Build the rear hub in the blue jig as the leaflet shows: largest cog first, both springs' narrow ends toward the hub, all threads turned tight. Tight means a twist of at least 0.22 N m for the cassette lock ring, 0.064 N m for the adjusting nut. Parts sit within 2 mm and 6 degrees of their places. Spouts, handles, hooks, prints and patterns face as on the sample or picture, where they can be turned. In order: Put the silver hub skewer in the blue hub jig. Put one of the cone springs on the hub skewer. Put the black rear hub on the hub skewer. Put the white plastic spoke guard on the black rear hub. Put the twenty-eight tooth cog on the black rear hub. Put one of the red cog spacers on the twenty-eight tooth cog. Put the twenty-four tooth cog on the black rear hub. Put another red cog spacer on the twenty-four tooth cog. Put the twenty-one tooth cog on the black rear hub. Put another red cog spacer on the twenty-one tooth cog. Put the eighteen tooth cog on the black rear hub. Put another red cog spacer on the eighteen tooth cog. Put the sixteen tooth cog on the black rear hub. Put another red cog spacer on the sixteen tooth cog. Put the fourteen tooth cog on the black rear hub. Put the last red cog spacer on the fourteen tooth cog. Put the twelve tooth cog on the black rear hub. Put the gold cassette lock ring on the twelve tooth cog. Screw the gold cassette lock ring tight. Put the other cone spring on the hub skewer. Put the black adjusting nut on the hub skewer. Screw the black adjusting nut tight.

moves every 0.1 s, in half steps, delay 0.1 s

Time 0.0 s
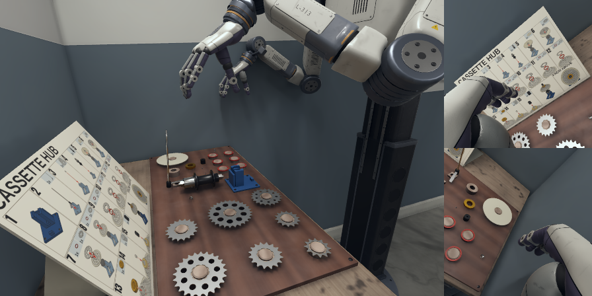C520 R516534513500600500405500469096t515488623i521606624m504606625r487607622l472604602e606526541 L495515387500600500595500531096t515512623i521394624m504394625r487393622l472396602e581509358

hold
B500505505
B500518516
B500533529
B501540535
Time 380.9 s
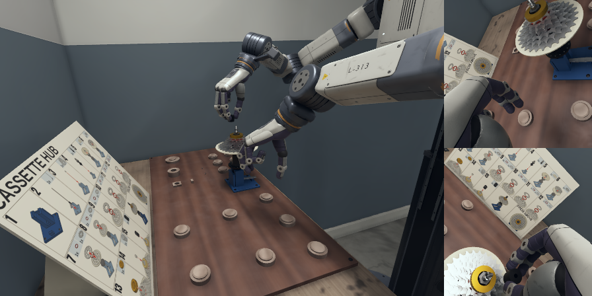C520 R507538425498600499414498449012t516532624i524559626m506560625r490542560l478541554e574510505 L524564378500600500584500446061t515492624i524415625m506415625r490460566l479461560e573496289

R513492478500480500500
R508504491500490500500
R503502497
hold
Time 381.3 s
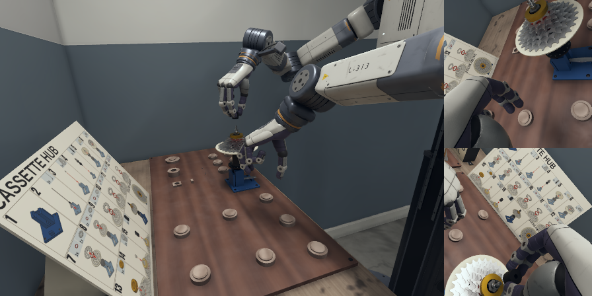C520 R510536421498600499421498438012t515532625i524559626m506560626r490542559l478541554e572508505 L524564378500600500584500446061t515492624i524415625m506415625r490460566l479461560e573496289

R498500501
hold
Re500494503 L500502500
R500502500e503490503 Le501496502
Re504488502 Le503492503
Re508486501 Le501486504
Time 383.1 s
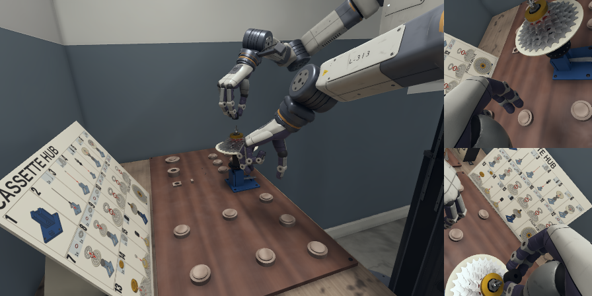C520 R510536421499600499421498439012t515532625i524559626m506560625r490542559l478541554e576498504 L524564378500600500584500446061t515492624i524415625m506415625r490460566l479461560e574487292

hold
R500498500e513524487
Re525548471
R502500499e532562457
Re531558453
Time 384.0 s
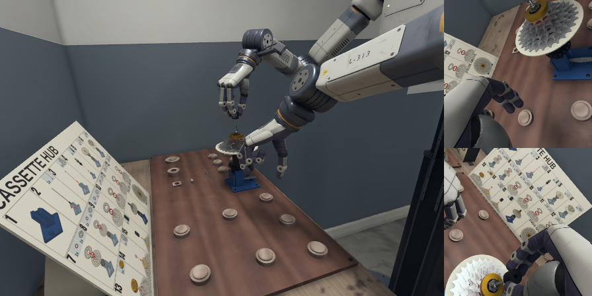C520 R510536421499600499421498438012t515532625i524559626m506560625r490542559l478541554e585513492 L524564378500600500584500446061t515492624i524415625m506415625r490460566l479461560e574487292

R500500500
hold
hold
hold
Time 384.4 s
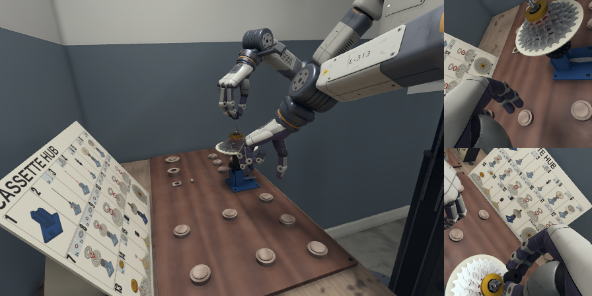C520 R510536421499600499421498439012t515532625i524559626m506560625r490542559l478541554e587517487 L524564378500600500584500446061t515492624i524415625m506415625r490460566l479461560e574487292

R500502500
R500514500
R501526502
R501528502
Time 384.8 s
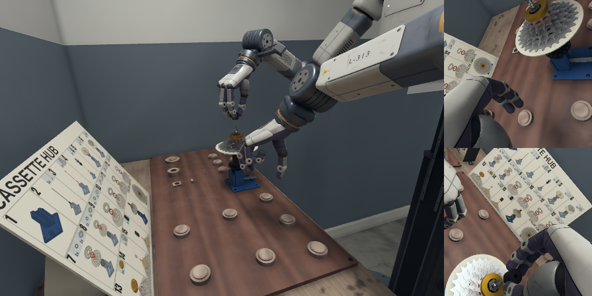C520 R510537421498600499421498439012t515532625i524559626m506560625r490542559l478541554e588517487 L524564378500600500584500446061t515492624i524415625m506415625r490460566l479461560e574487292

R501522502
R500516500
R500512500
R500508500
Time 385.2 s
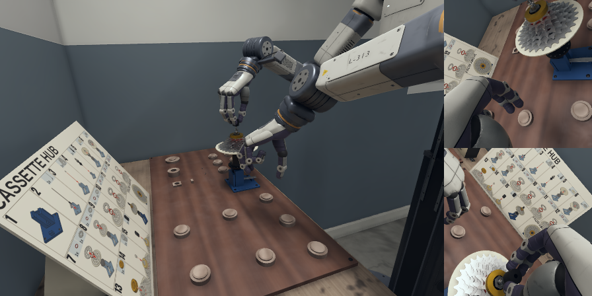C520 R510542421499600499421498439012t515532625i524559626m506560625r490542559l478541554e589518487 L524564378500600500584500446061t515492624i524415625m506415625r490460566l479461560e574487292

R500508500
hold
hold
hold
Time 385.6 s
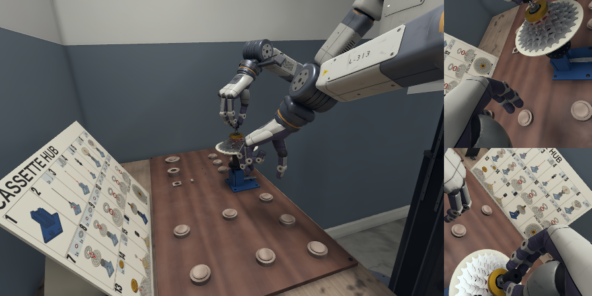C520 R510543421498600499421498439012t515532625i524559626m506560625r490542559l478541554e590518487 L524564378500600500584500446061t515492624i524415625m506415625r490460566l479461560e574487292

R500500500500526500500e508506491
R500498500500556500500e510512481
R502498499500586500500e512518459
R502496499500602500500e501514442
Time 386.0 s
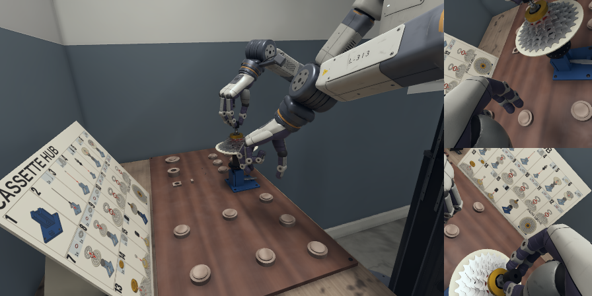C520 R510543421499600500412499453012t516532625i524559626m506560625r490542559l478541554e591519486 L524564378500600500584500446061t515492624i524415625m506415625r490460566l479461560e574487292

R500496497500610500500
R500498497500616500500e492508400
R502498496502614499500e468488409
R500498497502610499500e442462437
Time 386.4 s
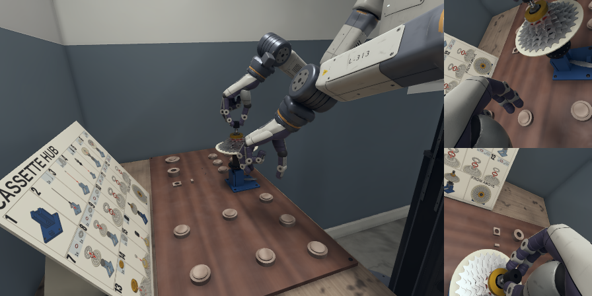C520 R510543421499600499403499525012t515532624i524559626m506560625r490542559l478541554e591522471 L524564378500600500584500446061t515492624i524415625m506415625r490460566l479461560e574487292

R499498498503598500500e433452457
R498498501503576500500e443454469
R498498501502544499500
R500498500
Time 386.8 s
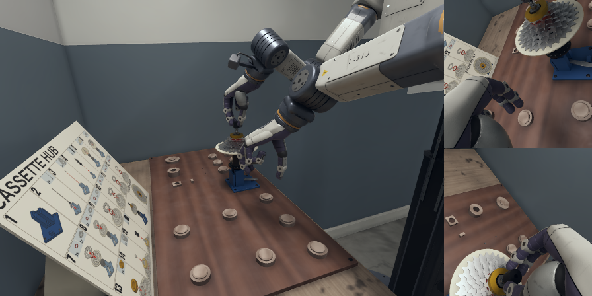C520 R510543421499600501440498580012t515532624i524559626m506560625r490542559l478541554e580515461 L524564378500600500584500446061t515492624i524415625m506415625r490460566l479461560e574487292

hold
R501498502500500500500
hold
Rt501503499i500498499m500498499e494496505
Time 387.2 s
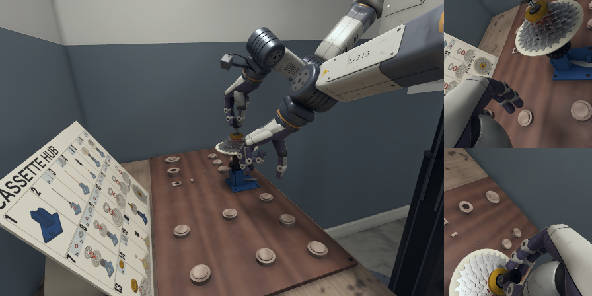C520 R510543421500600501446499584012t515532624i524559626m506560625r490542559l478541554e579513459 L524564378500600500584500446061t515492624i524415625m506415625r490460566l479461560e574487292

Rt500501500i500501500m500500501
Rt500498500i500502500m500502500e489492509
Rt500496500i500504500m500504500
R500498500500486500500t500494500i500508500m500506499r500500502l500500501e483488533
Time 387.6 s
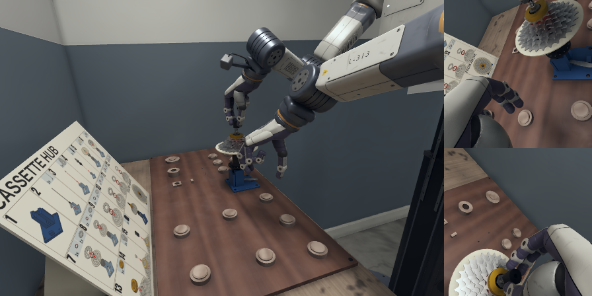C520 R510543421500600501446499584015t515531625i524560626m506561626r490542559l478541554e578513460 L524564378500600500584500446061t515492624i524415625m506415625r490460566l479461560e574487292

R502500499500460500500t500496500i500506500r500500503l501498503e484486562
R500502503500430500500t500499500r500500503l501499504
R501502502499404498500r500500503l501499503
R503500503499390498500
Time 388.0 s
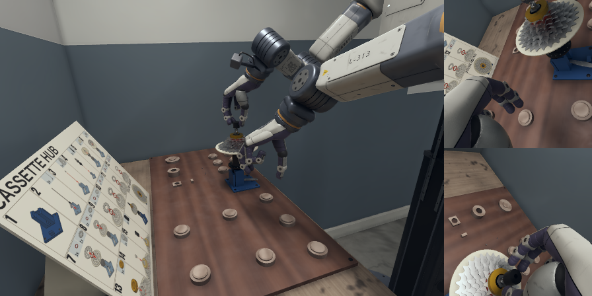C520 R510543421499600502427498568026t515526625i524567626m506567625r490541562l479540556e576510471 L524564378500600500584500446061t515492624i524415625m506415625r490460566l479461560e574487292

R501498502498384501500r500500502l500500502
R498498501498384501500
R497498500498384501500l500500501
R497498500497386500500r500499501
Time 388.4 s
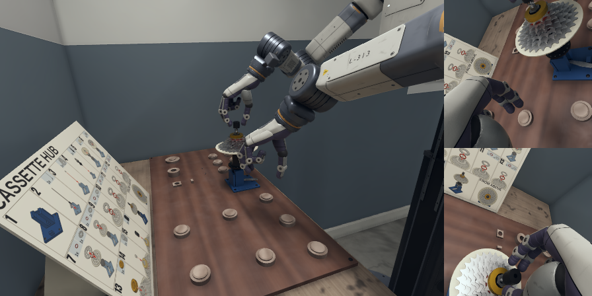C520 R511543421499600501400499497025t515527625i524567626m506567625r490541564l478540559e579507493 L524564378500600500584500446061t515492624i524415625m506415625r490460566l479461560e574487292

R497498500497390500500
R498498501497394500500
R497498500497398500500r500499501
R496498501497402500500
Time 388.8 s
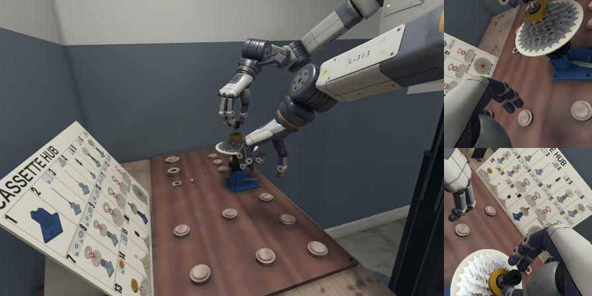C520 R511543421499600500430500429025t515527625i524567626m506567625r490541565l478539559e576497505 L524564378500600500584500446061t515492624i524415625m506415625r490460566l479461560e574487292

R496498498497404500500
R497498497497402500500
R499498498498396501500
R499498498498388501500
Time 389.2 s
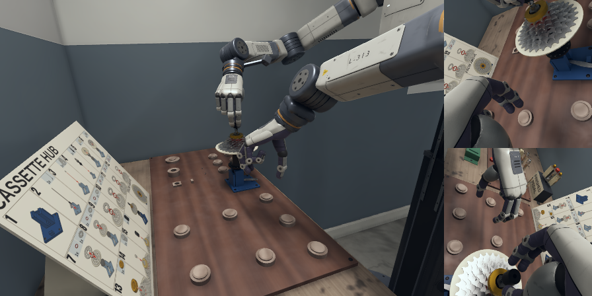C520 R510543421500600499490499401025t515527625i524567626m506567625r490540566l478539559e569491501 L524564378500600500584500446061t515492624i524415625m506415625r490460566l479461560e574487292

R499500498500384500500e440458394
R500500497500388500500
R499500498500402500500
R500500500500426500500
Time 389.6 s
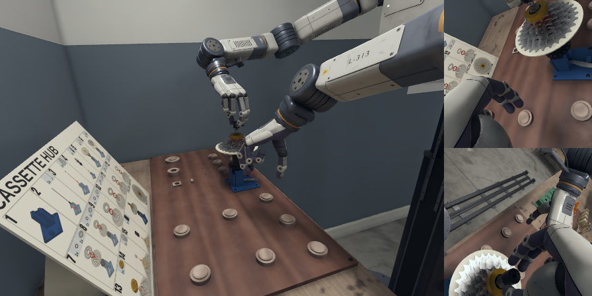C520 R510543421500600498562498422025t515527625i524567626m506567625r490540566l478539559e558484482 L524564378500600500584500446061t515492624i524415625m506415625r490460566l479461560e574487292

R500500500502458499500
R501500502503484500500
hold
hold
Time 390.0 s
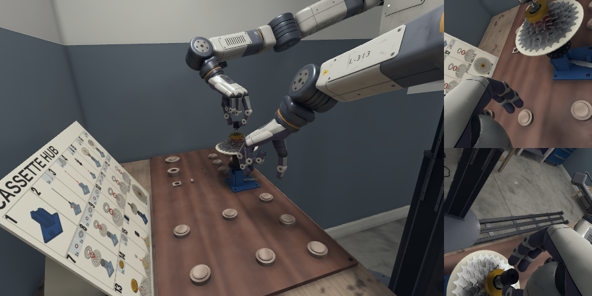C520 R510542421502600498585498448025t515527625i524567626m506567625r490540566l478539559e555480469 L524564378500600500584500446061t515492624i524415625m506415625r490460566l479461560e574487292

hold
R499500498500500500500
Rt500506500i499494500m500495500
R500500500
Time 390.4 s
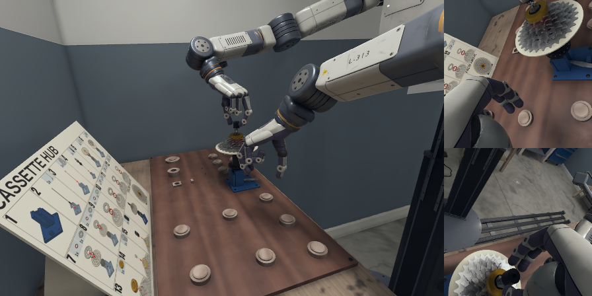C520 R510543421501600499585498448025t515527625i524567626m506567625r490540566l478539559e555480469 L524564378500600500584500446061t515492624i524415625m506415625r490460566l479461560e574487292

Ri500493500m500495500
Rt500501500i500493500m500495500
R500500500500506500500i500498499m500495500
R500500500500528500500m500495500
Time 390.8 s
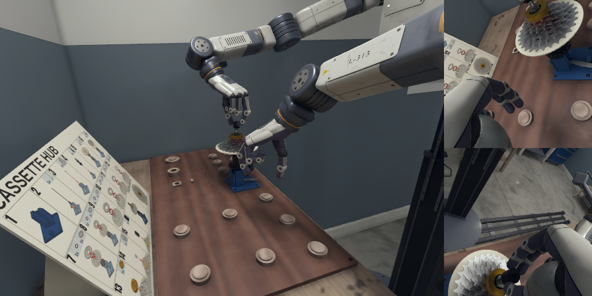C520 R510543421501600499585498448015t515531625i524561626m506561625r490540566l478539559e555480469 L524564378500600500584500446061t515492624i524415625m506415625r490460566l479461560e574487292

R500502500500556500500m500495500e516520572
R501502502500584500500t501507498i499495499m500499499r500500499
R503500503500602500500t501509498i499493499r500500497l501500498
R503498503498610501500m500500499
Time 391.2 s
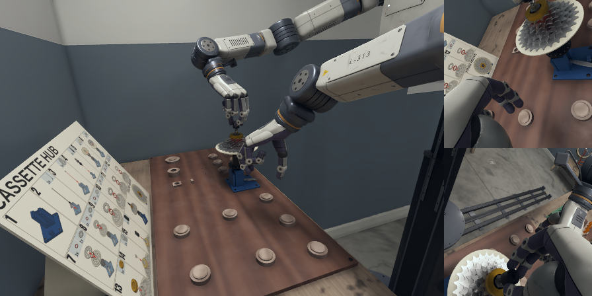C520 R510543421501600499562499422013t514530625i524560625m506557626r490540566l478539559e558483481 L524564378500600500584500446061t515492624i524415625m506415625r490460566l479461560e574487292

R500498500498610501500r500500497l501500497e552522603
R502500499497606500500i499495499m500497499r500500497
R500500497497600500500t503506499l500500498
R502500499498594501500
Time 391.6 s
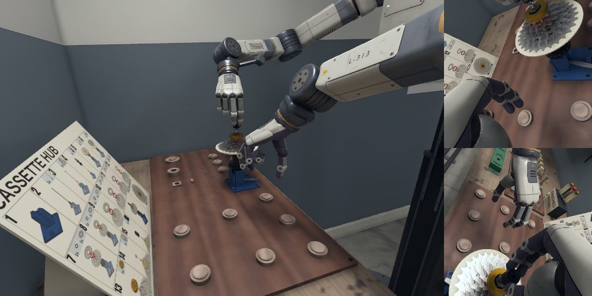C520 R510543421500600499493499400012t513532625i524559626m506558625r490540562l479540556e568488501 L524564378500600500584500446061t515492624i524415625m506415625r490460566l479461560e574487292

R502500499500590500500t504507498i499494498m500498499r500501498l500501498e528518524
R502500499500592500500e528538503
R500500500500596500500
R499500498501602502500
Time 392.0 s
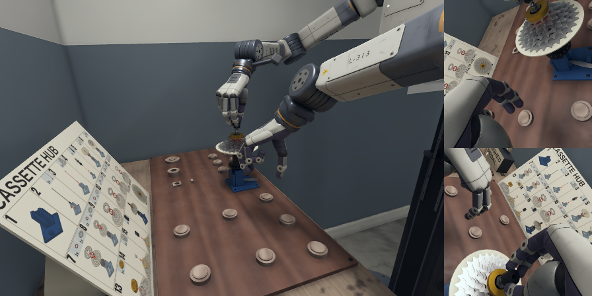C520 R510543421500600499434499425012t514531625i524558626m507558625r490540560l478540554e574492507 L524564378500600500584500446061t515492624i524415625m506415625r490460566l479461560e574487292

R500500497501608502500i499495498r500501499
R500500497501612502500
R500500497501614502500
R500500497502614499500e488534392
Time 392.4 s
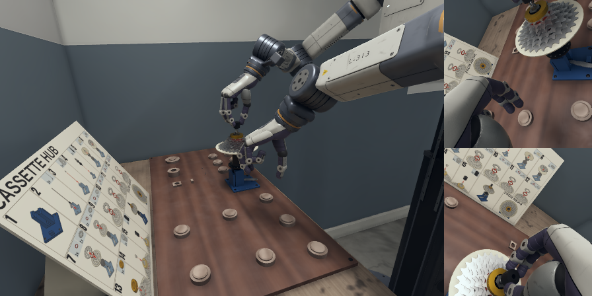C520 R510543421499600499401499488012t514531625i525559626m507558625r490541559l478541554e577504497 L524564378500600500584500446061t515492624i524415625m506415625r490460566l479461560e574487292

R502500496502608499500
R500500497502594499500
R500500497503572497500
R502500499503540497500
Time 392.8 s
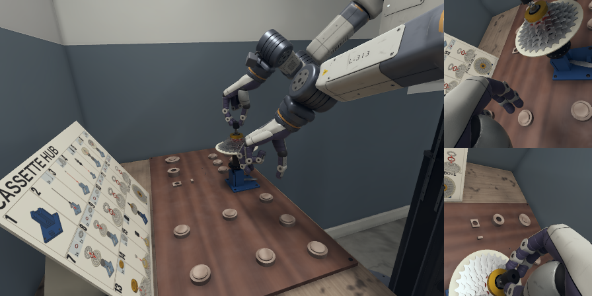C520 R510543421498600499418499557012t514531625i525559626m507558625r490541559l478541554e575509477 L524564378500600500584500446061t515492624i524415625m506415625r490460566l479461560e574487292

hold
Rt504507499m499499500
Rt503506499i499496499r500500501
Rl500500501
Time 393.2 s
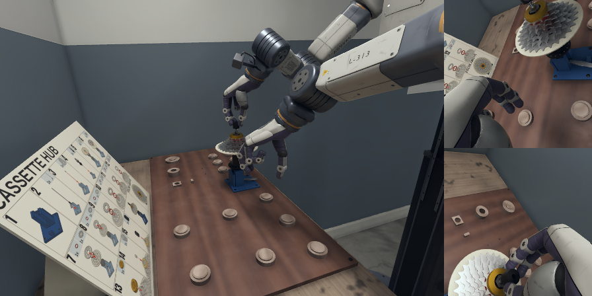C520 R510543421499600501429499571012t514531625i525559626m506558625r490541559l478541554e575510471 L524564378500600500584500446061t515492624i524415625m506415625r490460566l479461560e574487292

R500500497500502500500
Rt501503499i499497499m500500499
Rt500499500i500500499m501500500r500500499l500500499
Rt500497500i500502500m500502500
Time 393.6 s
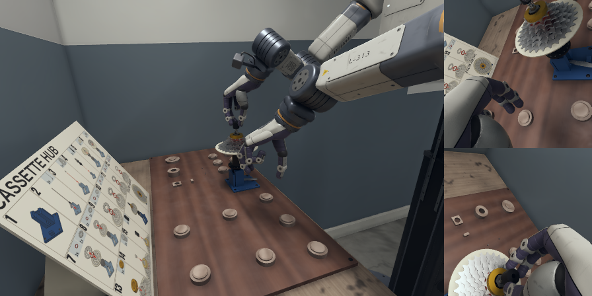C520 R510543421499600501430499571012t515531625i525559626m506558625r490541560l478541555e575510470 L524564378500600500584500446061t515492624i524415625m506415625r490460566l479461560e574487292

Rt500495500i500504500m500505500
R500500500500484500500t500494500i500508500m500509500r500500502l500500501
R500500500500460500500t500498500i499506500m500509500e502496546
R500500503500432500500i499503500m500504500l500500502
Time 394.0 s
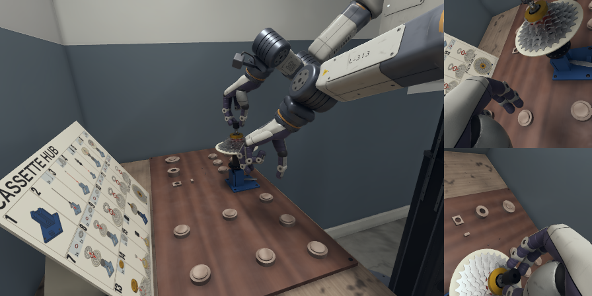C520 R510543421499600501428499569022t514526625i525564626m506563625r490541559l478541554e575510471 L524564378500600500584500446061t515492624i524415625m506415625r490460566l479461560e574487292

R500500503500410500500r500500502
R501500504500396500500l500500502e510474606
R501498502498392501500r500500502
R498498501498392501500r500500502l500500502
